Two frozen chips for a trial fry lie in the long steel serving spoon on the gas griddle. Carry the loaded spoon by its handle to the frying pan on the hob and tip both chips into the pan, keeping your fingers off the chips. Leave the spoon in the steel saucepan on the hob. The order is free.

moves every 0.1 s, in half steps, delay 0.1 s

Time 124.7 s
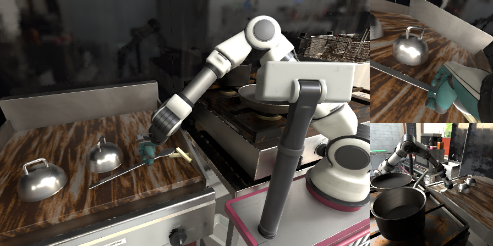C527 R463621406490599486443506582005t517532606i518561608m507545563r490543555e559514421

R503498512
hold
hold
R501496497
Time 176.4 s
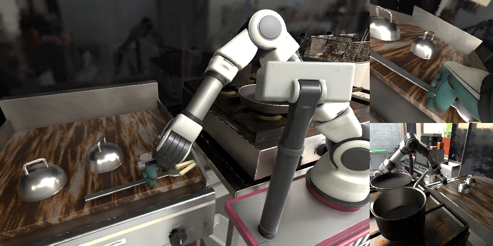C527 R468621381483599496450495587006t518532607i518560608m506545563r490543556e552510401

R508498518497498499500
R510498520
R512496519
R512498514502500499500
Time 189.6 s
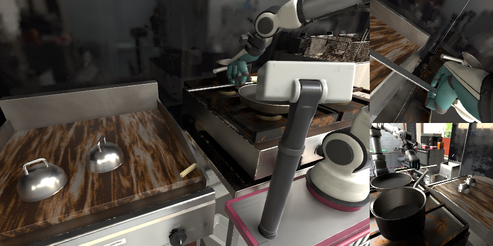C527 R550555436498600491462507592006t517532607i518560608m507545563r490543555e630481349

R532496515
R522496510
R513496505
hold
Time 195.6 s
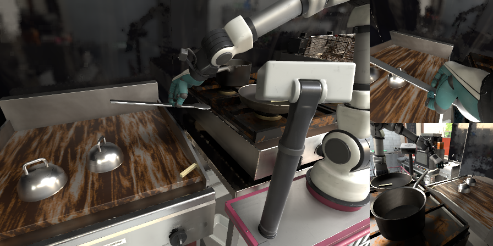C527 R489565405464591481463505593006t517531607i518560608m507545563r490543555e610480389

R432560457502498499500
R437564457t501510494
R444566460502498499500
R450566464
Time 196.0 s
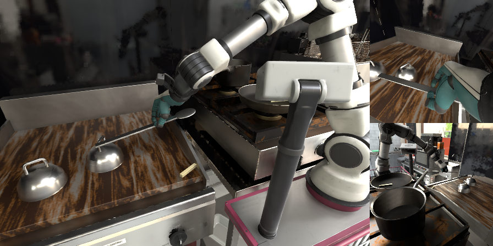C527 R475578397465592481462504592006t517531608i518559608m507545563r490543555e590488404

R455570465501498497500e414548523
R459570465e421550518
R465568469
R469564472502500499500
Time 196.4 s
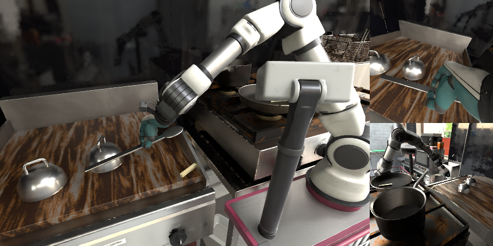C527 R465594389467592481461505592006t518531608i518559608m507545563r490543555e573498409

R475554476
R479544481501498497500
R486528486
R492516490
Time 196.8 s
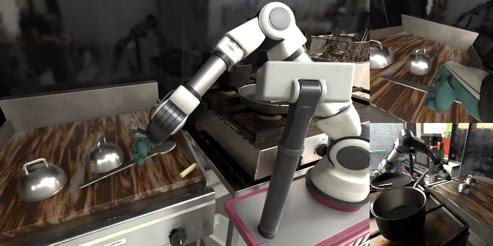C527 R459605385468593482461504592006t518531608i518559608m507545563r490543555e561506409

R498506494i502491495
hold
R501498497
hold
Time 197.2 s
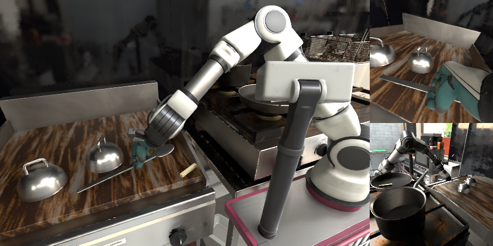C527 R458607384468593482461504592006t518531608i519559608m507545563r490543555e558508409

hold
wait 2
R504496500
hold
hold
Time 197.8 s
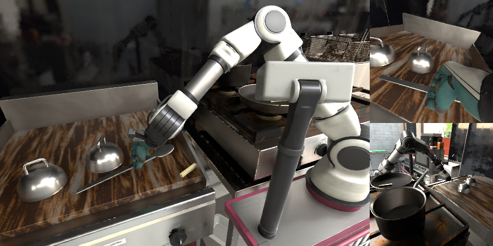C527 R459607384468593482461504592006t518531608i519559608m507545563r490543555e558508409

hold
R501504497502500495500t501511493i501491496
R500512496504502490500
R501524493506502484500
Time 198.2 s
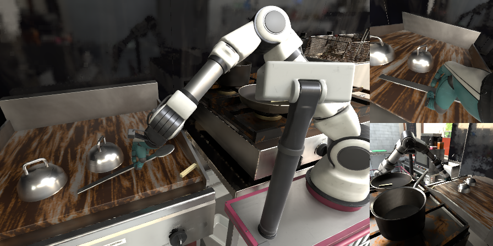C527 R459609384472594483461505592006t518531607i518560608m507545563r490543555e557509408

R501530493509502481500
R500532494510502478500
R500534494510502478500e460538493
R502532495509500481500
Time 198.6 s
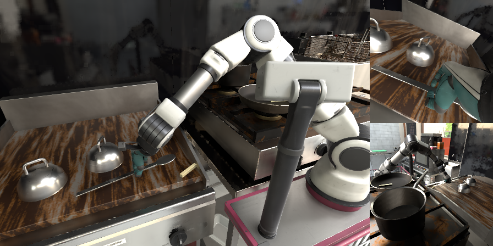C527 R459615384484598489463504593006t518532607i518560609m507545563r490543555e551513406

R502530495508500484500
R502524495506502489500
R502520495503502492500
R503512497503500497500
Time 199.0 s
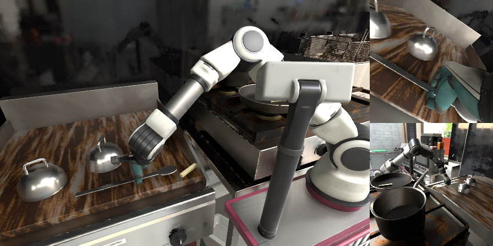C527 R460622383495600494464504593005t518532607i518560609m507545563r490543555e545520405

R504508498501500497500t500507496i502492495
Rt500502499i501497499
Rt500499500i500501500
R502500499t500497500i499504501
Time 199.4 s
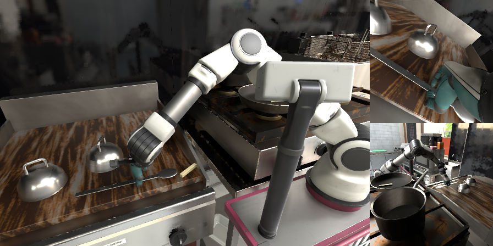C527 R460623383496600495464504593006t519532607i519560608m507545563r490543555e543521404

Rt500495500i499506501
Rt499492500i499509500m500499505r500498504
Rt498496500i499506499m500498507r500497506
Rm500499508r500497507
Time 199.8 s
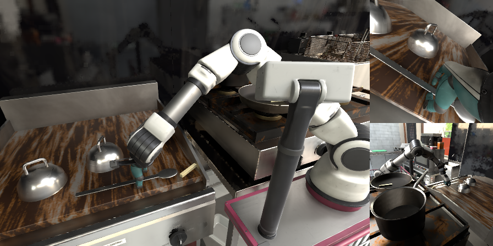C527 R460624383496600495464504593017t518524607i517568609m507544567r490541559e543521404

Rt499501499i500500499m500500506r500499506
R498496496503498501500m500500505r500500505
R495496493506496500500
R492496490506494500500
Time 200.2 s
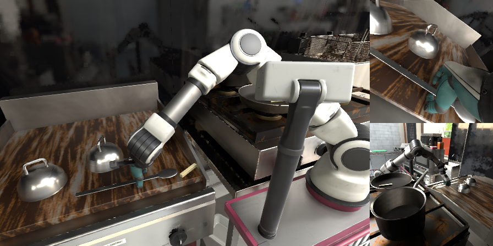C527 R459624382497600496463502593016t517525606i517568608m507543574r490540565e543522403

R492498492504494500500
R496496495
R499496498
hold
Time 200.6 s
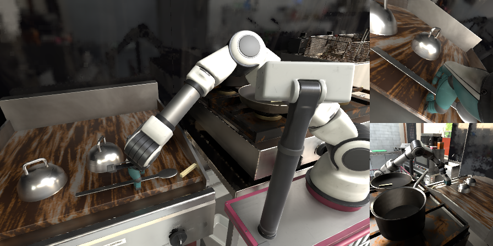C527 R458624382497600498461500592016t517525606i517568608m507543574r490540566e542522402

hold
R502498499502504499500
R502498499502510499500
R502500499500512500500
R502502499500508500500
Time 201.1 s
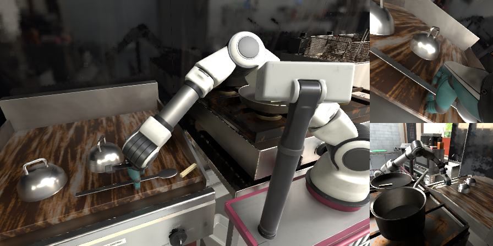C527 R458624382497600499466500594016t517525606i517568608m507543574r490540566e541523401

R500504500500504500500
R502504499
R502504499
R502496499
Rt500501501
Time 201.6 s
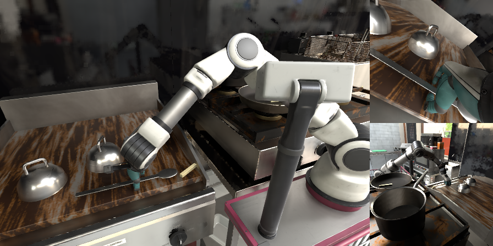C527 R458625382497600499467500595015t517525606i517568607m507543574r490540566e540524400

Ri500500501
hold
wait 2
Rt500505500i500495500
hold
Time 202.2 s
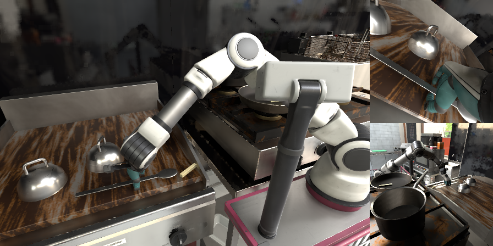C527 R458624382497600499467500595014t517526607i517568608m507543574r490540566e540524400

Ri500495500
Ri501495500
R502500499i501495500
Rt500498500i500495500
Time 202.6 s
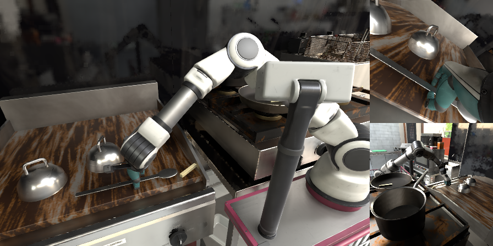C527 R458624382497600499467500595006t517531607i518561608m507543574r490540566e540524400

Rt500500499i500499499
Rt501505497i501496497m500500498r500500498
R503498497t501510496i501493496m500500497r500500497
Rt501509496m500500497
R502498499t501509496i502490496m500500497r500500497
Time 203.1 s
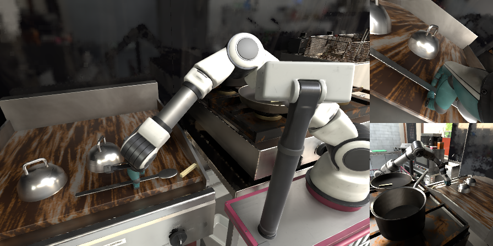C527 R458624382497600499467500595005t517531606i518561607m507544572r490540564e540524400

Rt501510496m500500497r500500497
Rm500500497
Rm500500497r500501497
hold
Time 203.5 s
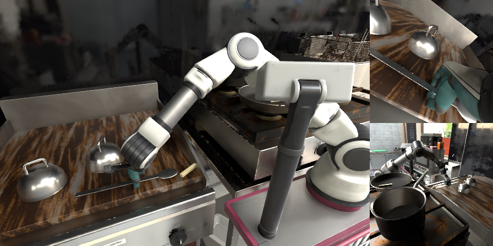C527 R458624382497600499467500595005t518532607i519560608m507544568r490541561e540524400

R502496499i501490495m500500497r500501497
R504496498501500502500
R504492498500498504500m500500497r500501498
R506488498500498506500
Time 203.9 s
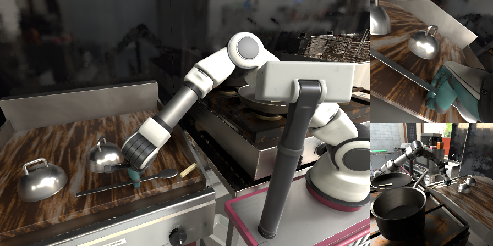C527 R458624382496600499467500594005t518532607i518560608m507544565r490542557e541523400

R508486499500496506500
R511488495500494504500m500501499r500501499
R512490493500492504500
R516492491499490503500
